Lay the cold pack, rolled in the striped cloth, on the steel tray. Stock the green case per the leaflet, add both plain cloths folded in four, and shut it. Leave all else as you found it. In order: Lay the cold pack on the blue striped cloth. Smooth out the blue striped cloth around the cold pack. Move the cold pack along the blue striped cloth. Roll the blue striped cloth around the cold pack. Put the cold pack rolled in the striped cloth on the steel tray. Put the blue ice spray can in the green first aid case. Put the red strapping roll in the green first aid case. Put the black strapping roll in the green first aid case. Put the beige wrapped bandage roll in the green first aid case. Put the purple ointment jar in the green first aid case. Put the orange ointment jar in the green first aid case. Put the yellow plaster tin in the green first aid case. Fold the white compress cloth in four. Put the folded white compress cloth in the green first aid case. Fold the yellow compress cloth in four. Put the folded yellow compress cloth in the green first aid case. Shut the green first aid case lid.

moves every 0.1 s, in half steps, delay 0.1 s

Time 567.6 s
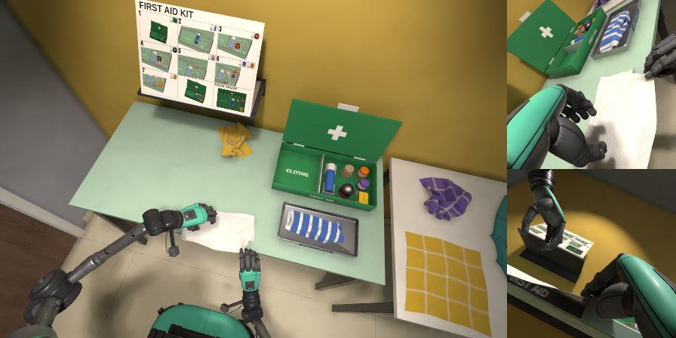C560 R503751300489518598498402518000t514542624i522550625m504548626r487547621l472549609e543717191 L465730320514599509414516451047t515484624i521422625m504421625r487420621l473418609e366707261

L479494488510468492500
L481494487510468492500
L481496487510468492500
L480496485510468492500
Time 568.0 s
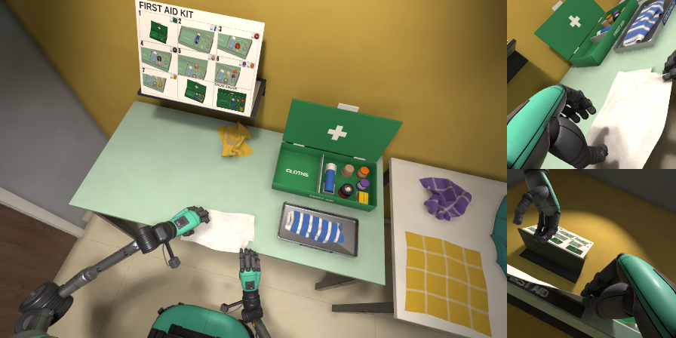C560 R503751300489518598498402518000t514542624i522550625m504548626r487547621l472549609e543717191 L460729318516597520430526434049t515485624i521421625m504421625r487420621l473418609e363711253

L480496485510468492500
L482496485510468492500
L483496487510468492500
L483498487510468492500
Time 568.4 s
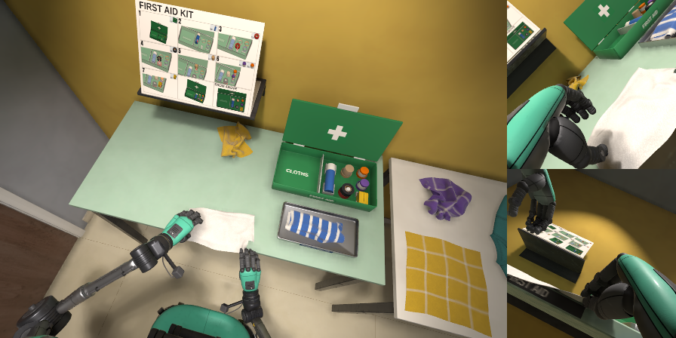C560 R503751300489518598498402518000t514542624i522550625m504548626r487547621l472549609e543717191 L456728315516594531449535421049t515485624i521421625m504421625r487420621l473418609e363716243

L482500485510468492500
L482502483511468494500e513520456
L482502483513470494500
L481504481518476492500
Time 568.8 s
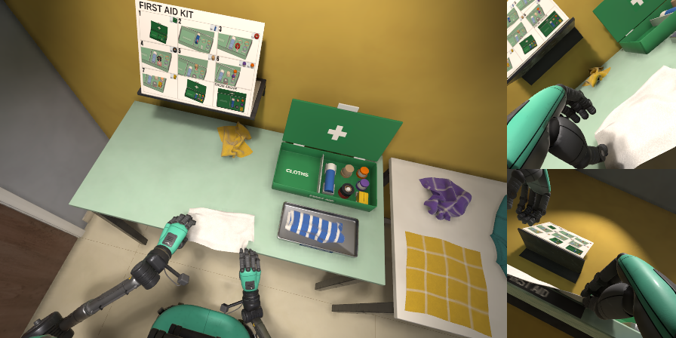C560 R503751300489518598498402518000t514542624i522550625m504548626r487547621l472549609e543717191 L452727312513590542471544415049t515485624i521421625m504421625r487420621l473418609e366720233

L480510477525484492500
Rt502514495 L477516474530490494500
Rt502513496 L476522472534494495500
L476528472534496495500
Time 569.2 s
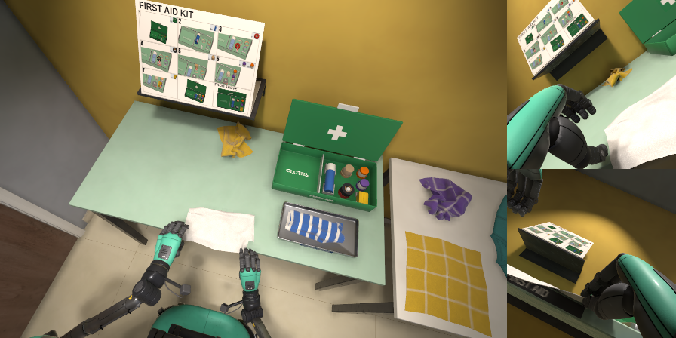C560 R503751300489518598498402518000t514542624i522550625m504548626r487547621l472549609e543717191 L447729308513579559484561422049t515485624i521421625m504421625r487420621l473418609e361720219

L478534471534496493500
L482538477534496493500
L487538481534498493500
L490536489532504494500
